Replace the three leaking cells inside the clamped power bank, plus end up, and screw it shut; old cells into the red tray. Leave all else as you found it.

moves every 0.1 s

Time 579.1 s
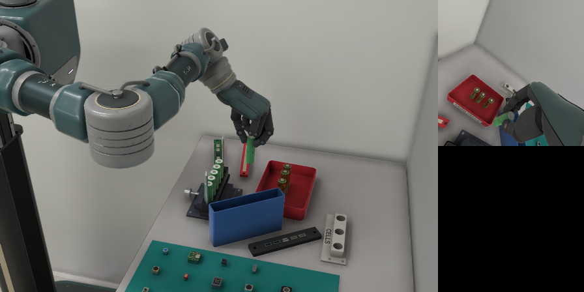C532 R517648488502600500597498475011t515532624i524557625m507559626r490542556l478541551e467597415

R465508532
R470507528
R478506520
R485504513
R492502507
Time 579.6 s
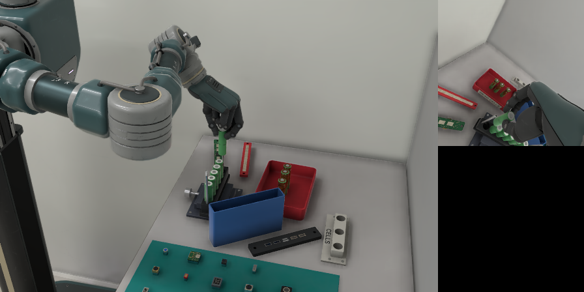C532 R504651501502600500597498475011t515532624i524557625m507559626r490542556l478541551e472601424

hold
hold
hold
R500502501499499499500
R501505502499499498500
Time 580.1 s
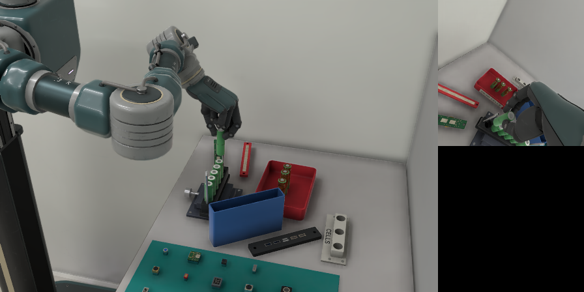C532 R503652501503600499597497476011t515532624i524557625m507559626r490542556l478541551e472601425

R500512502
R500518502
R500521501t502511497m499494497r500501500e499509500
R499519501
R499514501
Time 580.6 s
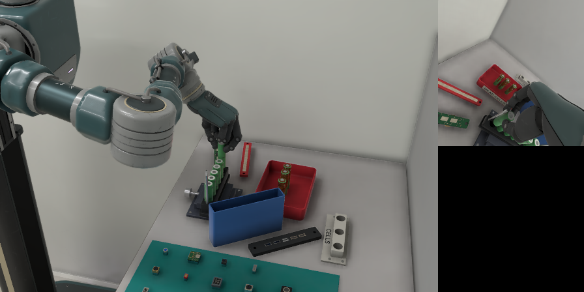C532 R504662501503600499597496476011t515532624i524557625m506558625r490543556l478541551e472605425

R499510502500500499500
Rt501507498i499497499m500496498
R499501501
hold
hold
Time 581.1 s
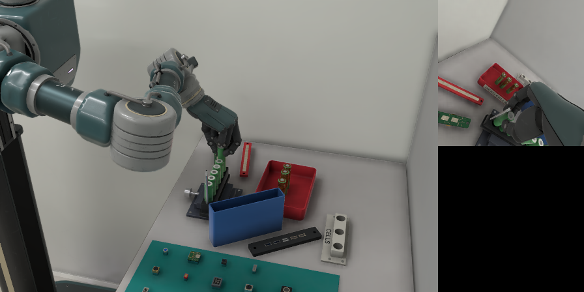C532 R504663501504600499597496476011t516532624i524557626m506558625r490543556l478541551e472607426

R499500501501500500500
R500501501502500501500
R500502501503500501500
R499503500
R499504501
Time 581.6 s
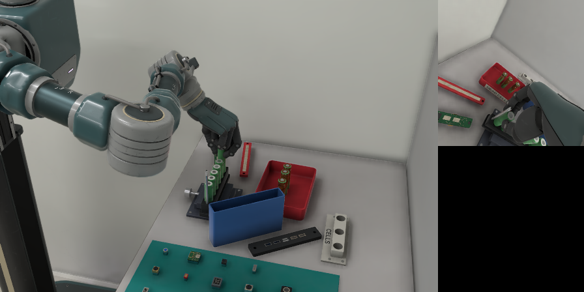C532 R504665501503600502597497476011t516532624i524557626m506558625r490543556l478541551e471608424

R499505501
R499505501
R500504501
R500504501
R499505501
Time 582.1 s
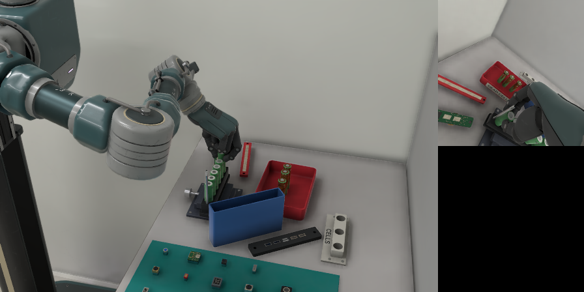C532 R504667501503600502597497476011t516532624i524557626m506558625r490543556l478541551e471610424

R499505501
R499505501
R499504501
R499503501
R500502501
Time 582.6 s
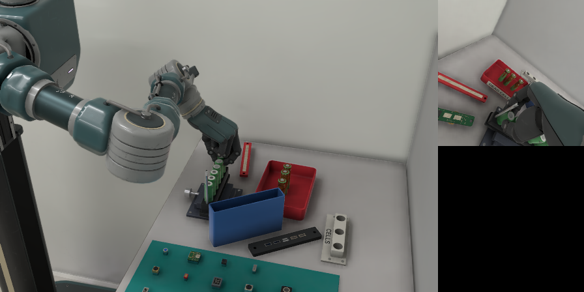C532 R504670501503600502597497476011t516532624i524557626m506558625r490543556l478541551e470611424

hold
R499500502
hold
R499500501
R499500501t500504499i500498499m500498499
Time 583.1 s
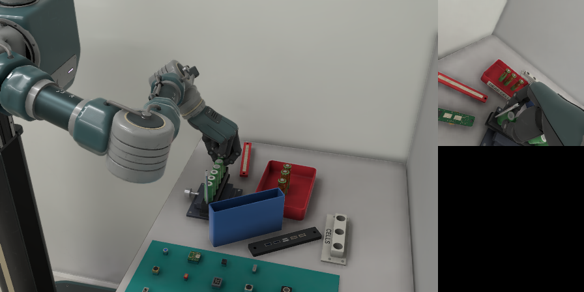C532 R504670501503600502597497476011t516532624i524557626m506558625r490543556l478541551e470611424

R499500502t500499500i500499500m500499500
Ri500501500m500501500
R499500501t500498500i500502500m500502500
Rt500498500i500503500m500503500
Rt500497500i500503500m500503500
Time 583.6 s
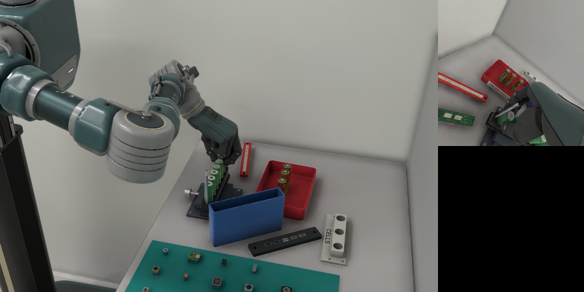C532 R504670501503600502597497476017t515529624i524560626m506561625r490543556l478541551e470611424

R499496501t500492500i500511500m500509500r500499502l500499501e501495499
R499488501t500491500i500513500m500511500r500498506l500498505e502490501
R500476501t500494500r500499505
R500464502r500499503
R505459511499499500500i500501500r500500502l501500502
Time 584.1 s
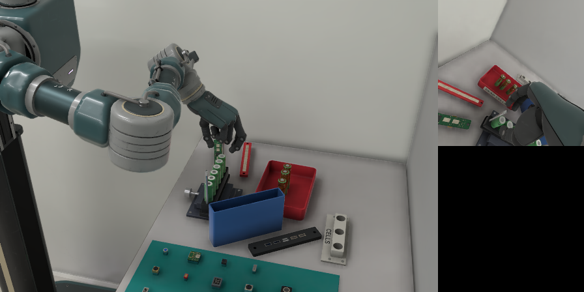C532 R504658502503600502597497476038t515521624i524573626m506572625r490541562l478539556e471606424

R512462525499498500500r500500502e512478521
R520473538499496501500r500500502l501500502e515483532
R524487546499495501500r500500502l500500502e516490541
R524504546499495501500r500500502
R521521540499495500500l500500502
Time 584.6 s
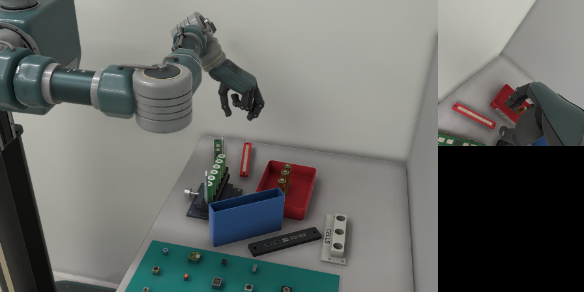C532 R516651523501600500599499483038t515521624i524573626m506572625r490541565l478539559e479599442

R516535530r500499501
R509548518500498499500r500499501e501526518
R503552508e498527509
R500550503e497526506
R499541501e497522504
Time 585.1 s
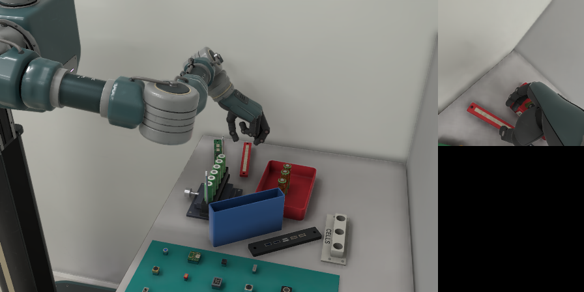C532 R519676529502600500599498486038t515521624i524573626m506572625r490540566l478539560e479611452

R499528500500500500500
R499516500
hold
hold
hold
R500503500500499500500
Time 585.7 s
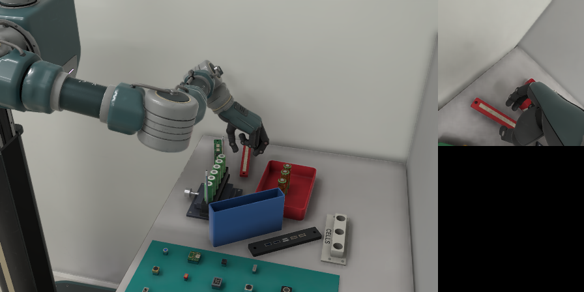C532 R519681529502600500599498486038t515521624i524573626m506572625r490540566l478539560e479616453

R500507500
R499511500500498499500
R498513501500497499500
R498511500
R500507500
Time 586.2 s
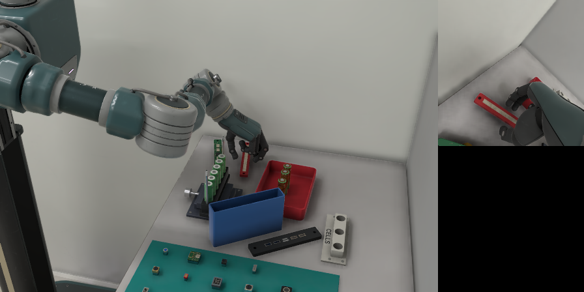C532 R519687529502600500599498490038t515521624i524573626m506572625r490540566l478539560e478619452

R500504501
hold
hold
hold
Rt500505500i500493500m500495500
Rt500511500i500488500m500489500
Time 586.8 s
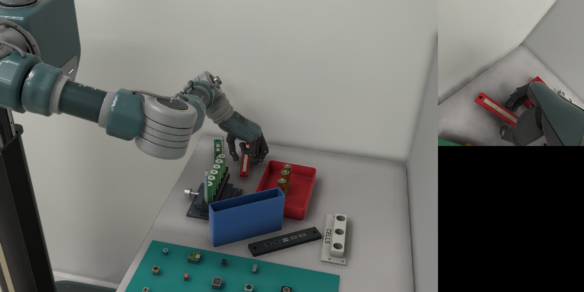C532 R519688529502600500599498490032t515523624i524570626m506570625r490540566l478539560e478620452

Rt500511500i499489500m500489500
Rt500506500m500495500
Rt500499500
Rt500505498i500496498m500498498r500500499l500500499
Rt501512496i499493497m500494497r500500497l501500497
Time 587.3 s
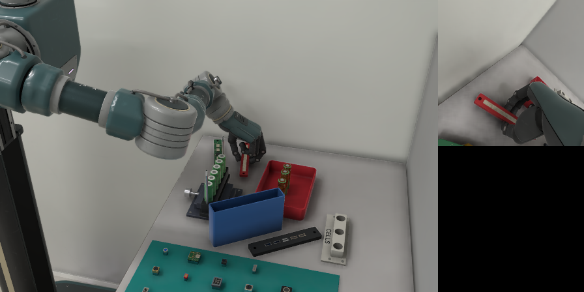C532 R519688529502600500599498490018t515529624i524561625m506562625r490540565l478539559e478620452

Rt502517495i499492497m500493497
R499496500r500500497
R499489500m500493498r500500497l501500497
R499479500e503487498
R499469501r500500497e504481497
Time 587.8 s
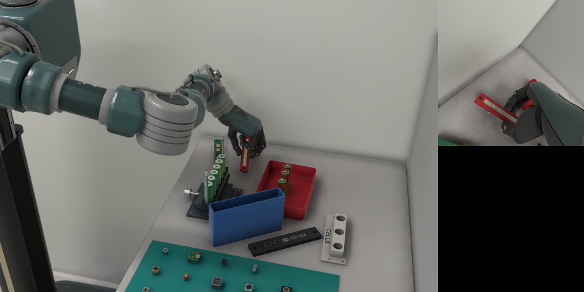C532 R519682529502600500599498489017t515530624i524561625m506562625r490540561l479539555e478617452

R498460500r500501497l500500498e504477495
R497453498e503476492
R496450494r500501498l500500498e502473490
R495451490499501501500e501473490
R490456482498502501500r500501498l500501498e498477482
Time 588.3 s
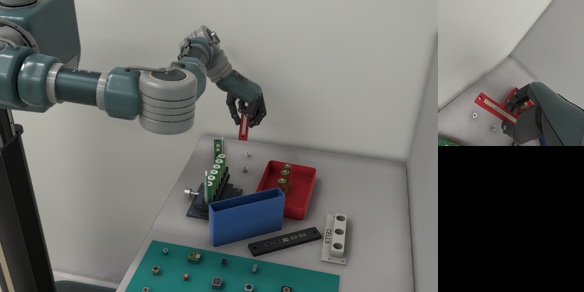C532 R518657526502600499599498488017t515530624i524561625m506562625r490541558l479539553e480603447

R485465472498503500500e495480474
R481476463498504500500e492485468
R479486458498505501500m499493497r499501499l500501499e490492464
R478495456498505501500e486495464
R477503456497505501500
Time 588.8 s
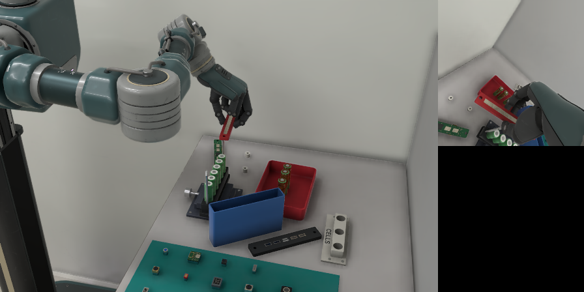C532 R507648504501600496598498481017t515530624i524561625m506561625r490542556l478541551e475596430

R478507459497504501500
R481508465498504501500
R486508474498503501500
R490506483498502500500
R494504491
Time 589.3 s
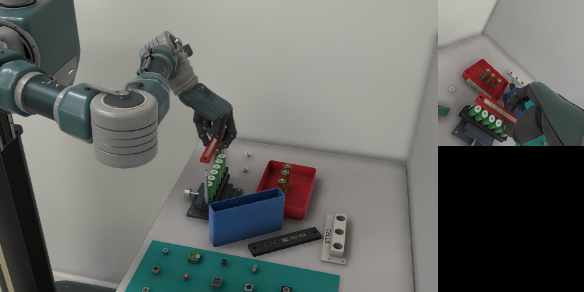C532 R499652489500600493597498475017t515530624i524561625m506561625r490542556l478541551e467598416

hold
R499500500
hold
hold
R500501502500501500500e501497500
R501503502
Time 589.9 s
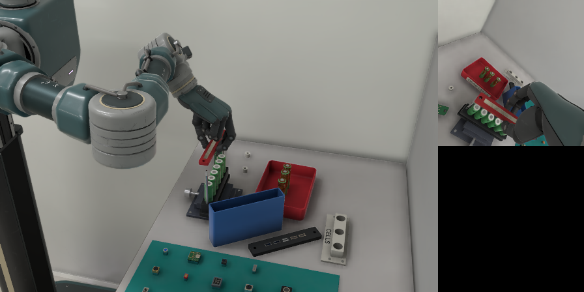C532 R499652488500600493597498475017t515530624i524561625m506561625r490542556l478541551e467598416

R500505502
R499505501
R500504501500502500500
R501502501500503500500
R501501501500503500500
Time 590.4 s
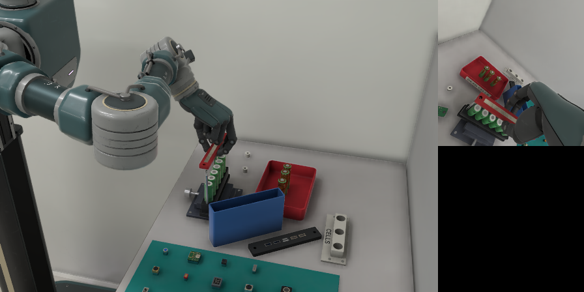C532 R500654488500600493596498472017t515530624i524561625m506561625r490542556l478541551e467599416

R500502501500502500500
R499503501501501499500
R498504501502500499500
R498504500503499499500
R499503500502498499500
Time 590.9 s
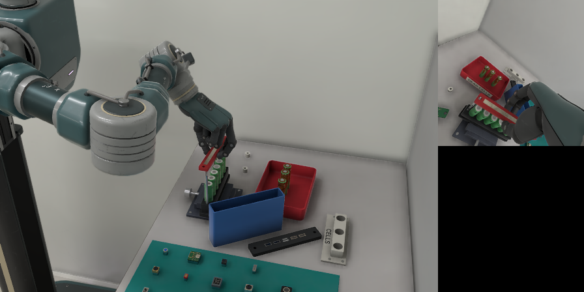C532 R500656488501600496596498471017t515530624i524561625m506561625r490542556l478541551e466601415

R500502501501497500500
R501501501501497500500
R501500500501497500500
R501500500501497499500
R500502501501499499500
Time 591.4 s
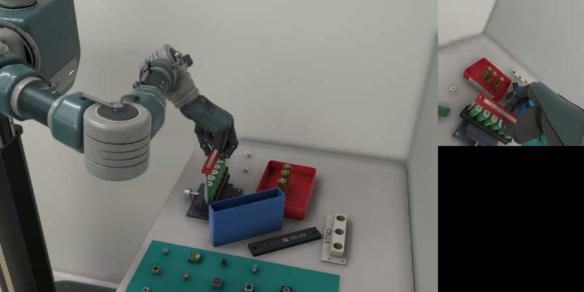C532 R501657488502600498597498476017t516530624i524561625m506561625r490542556l478541551e465602413

R498503501502501500500t500516495i499493498r500501500l500501500
R498502502501502500500
R499500501
hold
hold
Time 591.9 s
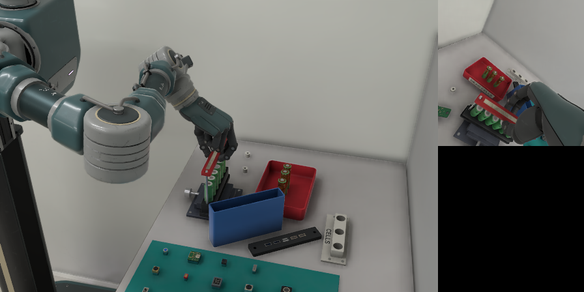C532 R500658488502600499597498475017t515530624i524561625m506562625r490543556l478542551e464603413

R499505501
R499510501
R499514502
R499515502
R499513501e499504499
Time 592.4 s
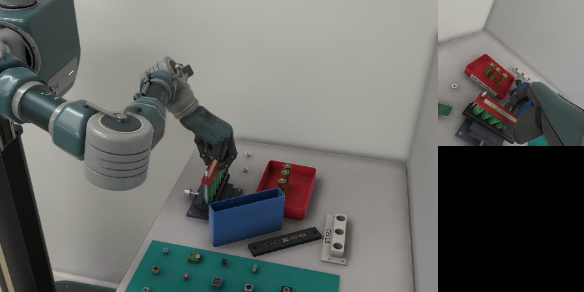C532 R500664488502600499597498474017t515531624i524562625m506562625r490543556l478542551e464606413

R499509501
hold
R499501501
hold
hold
R499499502t501511497i499494499m500494498
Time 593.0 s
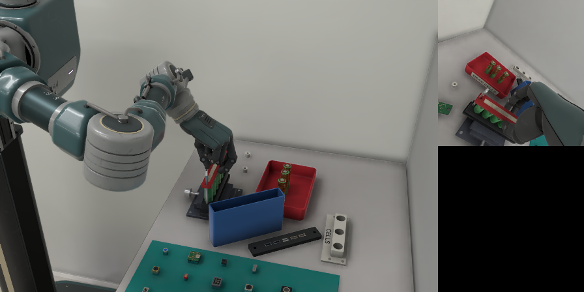C532 R500666488502600499597498475017t515530624i524562625m506562625r490543556l478542551e464607413

Rt500504499i500498499m500498499
Rt500499500i500501500m500501500
R499500501t500499500m500501500
Rt500498500i500502500m500502500
R499499500t500498500i500502500m500502500
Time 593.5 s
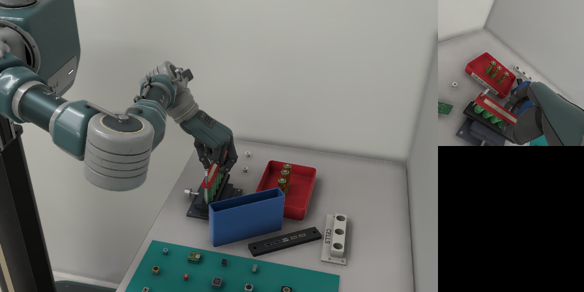C532 R500666488502600499597498475021t515528624i524564625m506564625r490543556l478542551e464607413

R499493501t500494500i500507500m500506500r500499501l500499501
R499485501t500495500m500506500r500499502l501498504
R499474502r500498506
R501466504r500499504l501498505
R508467516r500497504l500500503e510481512
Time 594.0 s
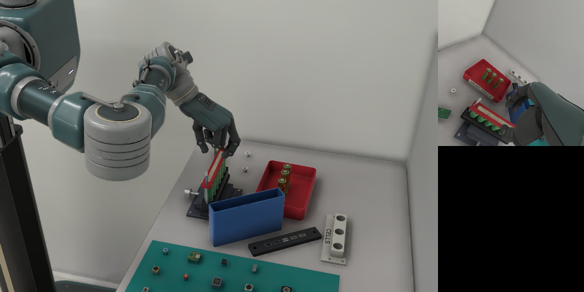C532 R501654489502600500597498474033t515523624i524570626m506570625r490541561l478539556e465602413

R516476530r500498503l500500503e519484527
R521487541r500499503
R523496545500499500500
R523506545r500500502l501500501
R522514542r500501502e515509540
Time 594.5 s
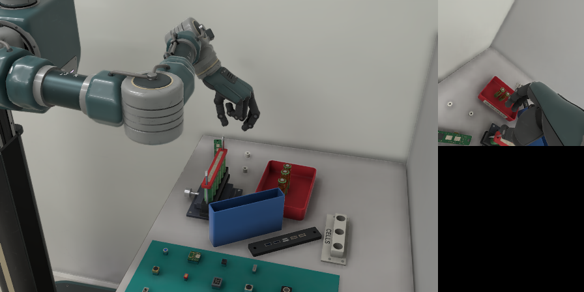C532 R513651511501600499597499475033t515523624i524570626m506570625r490539565l479540558e476599433

R518526534e511512535
R512538525l500499501
R507547515
R504548508
R501546503e498523507
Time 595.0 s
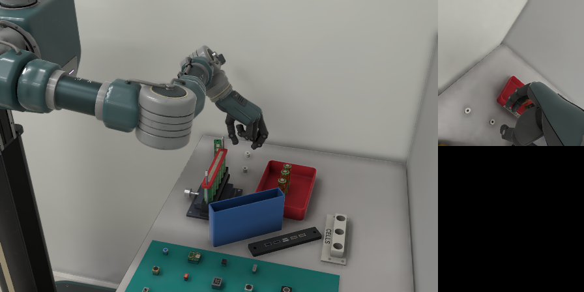C532 R518673520501600499597498475033t515523624i524570626m506570625r490540566l478539559e479610445

R500540501
R499529501
R499519501
R499508500
hold
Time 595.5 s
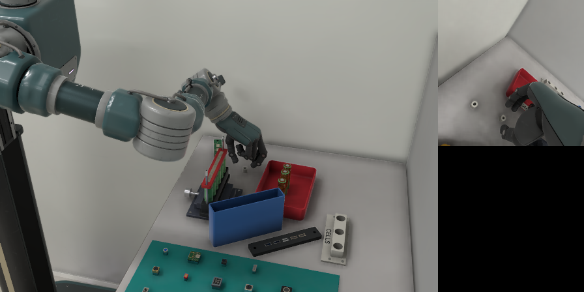C532 R518684520502600499597498476033t515523624i524570626m506570625r490540566l478539559e477617447

R499500501
hold
Rt500502501i500496500m500497500
R499504500t500504501i500495500m500496500
R500509500t500504500
R500511501t500504499
R500509501t500502500
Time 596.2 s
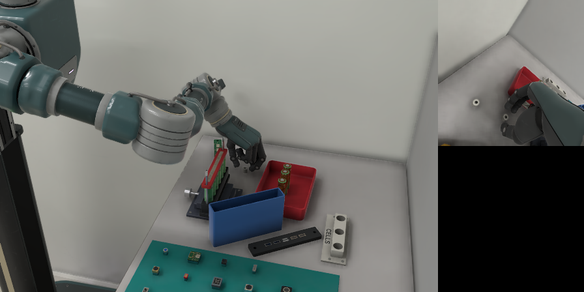C532 R518687520502600499597498476024t515527624i524566626m506566625r490540566l478539559e477619448

R499507501
R499505500
R499503500
hold
hold
Rt500506500i500494500m500495500
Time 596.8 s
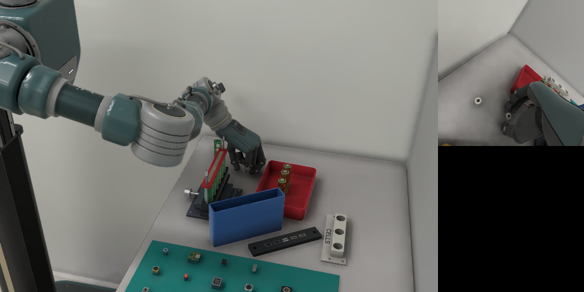C532 R518689520502600500597498476023t515528625i524565626m506566625r490540566l478539559e477620448

hold
Ri500494500m500495500
Rt500506500i500494500m500495500
Rt500506500i500494500m500495500
Rt500507500i499494500m500495500
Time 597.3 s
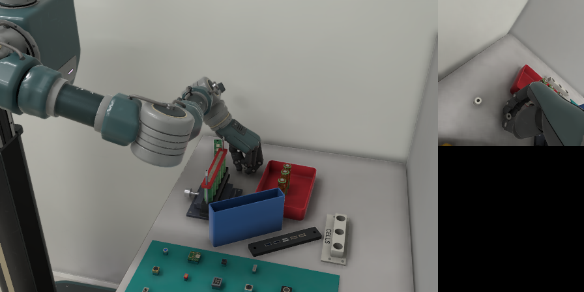C532 R518689521502600500597498476008t515534625i524556626m506558625r490540566l478539559e477620448

Rt500508499i499494499m500495500
Rt500503499i499498499m500497500
Rt501508497i499497498m500498498
Rt501512496i499496498m500497497r500500497l501500498
hold
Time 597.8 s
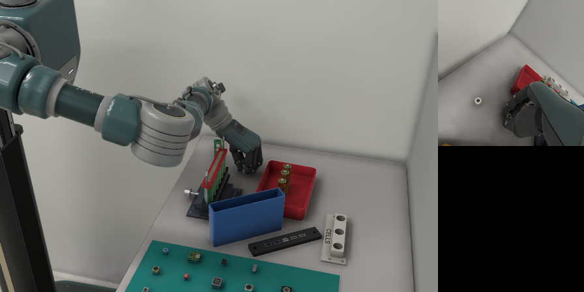C532 R518689520502600500597498476004t515537625i524554625m506557625r490540564l479539558e477620448

R499500501i499495499m500496498r500500497l501501497
R499495501m500495498r500500497l501500497
R499488501r500500497l501500497e502491499
R499477500e503485497
R499465499r500500497l500500498e504479496
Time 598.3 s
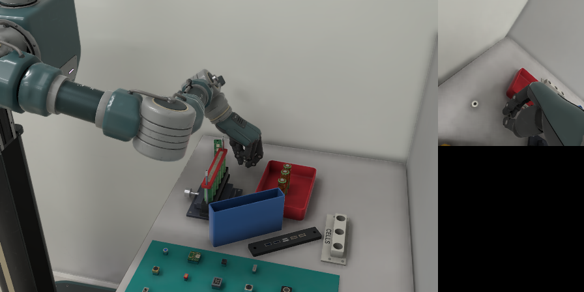C532 R518683520502600499597498475003t515538625i524553626m506557625r490540560l479539554e477617447

R498455498
R497449496r500501497l500501498
R494448491
R491450483e497473478
R487458473r499501499l500501499e493474470
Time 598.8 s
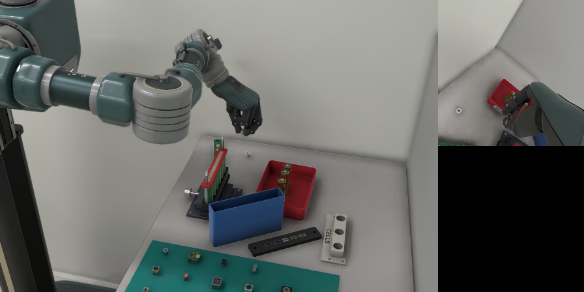C532 R516656515502600500597498475003t515538625i524553626m506557625r490541557l479540552e478604440

R482468463
R479480456
R477489453t501509497i499495498r500501499l500501499e477493452
R477496452e473496452
R477502452e468499453
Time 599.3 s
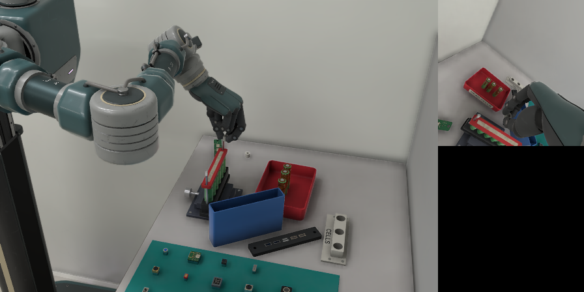C532 R504648490502600500597498475003t515538625i524553626m506557625r490542556l478542551e467597417

R478506455e466501456
R480507459
R484507468
R488506478
R493504488
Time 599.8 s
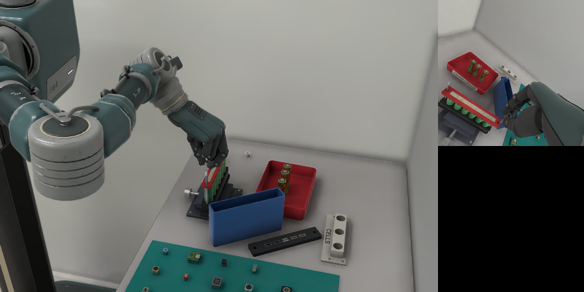C532 R496652472502600500597498475003t515538625i524553625m506557625r490542556l478542551e451599398

hold
hold
hold
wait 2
R499501501
R499502502
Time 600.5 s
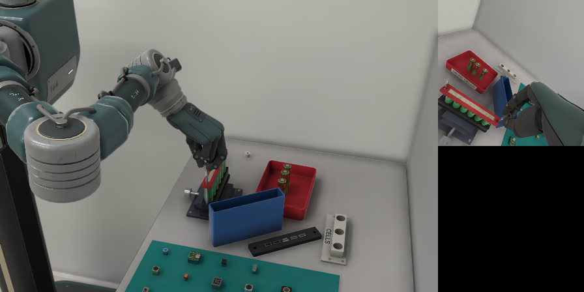C532 R495652471502600500597498475003t515538625i524553625m506557625r490542556l478542551e450599397

R499503502
hold
R500502501
R500502501
R499502501
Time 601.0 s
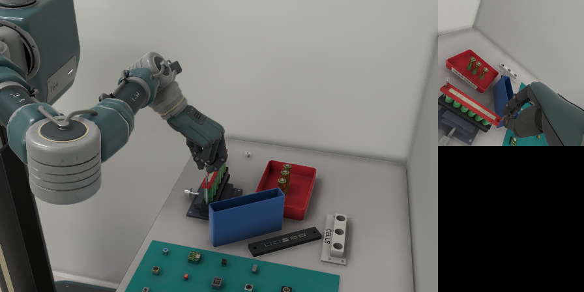C532 R496654471502600500597498475003t515538625i524553625m506557625r490542556l478542551e450600397

R499502501
R499503501
R499505501
R499505501
R499505501
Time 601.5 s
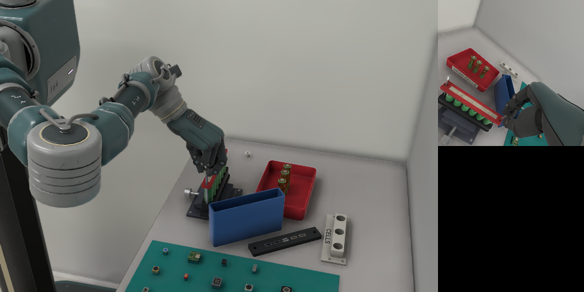C532 R495656471502600500597498475003t515538625i524553625m506557625r490542556l478542551e450601397

R499505501
R499506501
R500505501
R500505501
R499505501
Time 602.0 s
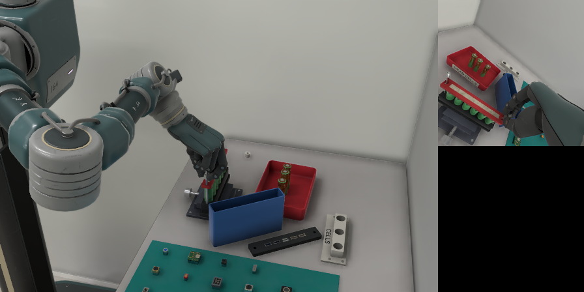C532 R496659471502600500597498475003t515537625i524553625m506557625r490542556l478542551e450603397

R499505501
R499505501e499500499
R499505501t502509498r500501500
R499505501
R499505501
